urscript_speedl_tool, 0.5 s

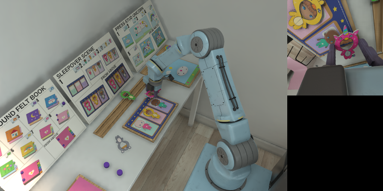R 49 929 891, -1 100 -4, -64 3 77, 54. Camera 1751, -1 72 69, 100 1 0

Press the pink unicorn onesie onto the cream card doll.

speedl(in_tool([0.168, -0.080, 0.008, -0.06, -0.06, 1.35]), a=5)
rq_move(81)
